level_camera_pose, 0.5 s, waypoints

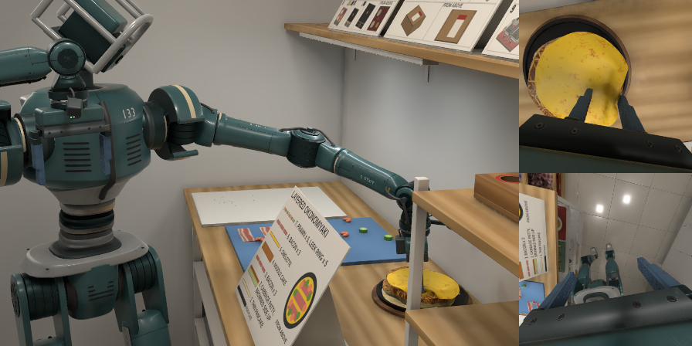R -336 314 1188, 0 100 0, -82 0 -57, 110. L 366 639 1437, 11 99 -2, -19 1 -98, 46. Base. Camera 711, 0 25 97, 100 0 0
R416578547500600500418500443110 L592660609511599498481501402046 B500500500

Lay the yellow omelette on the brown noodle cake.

L593661613511599498481500402046
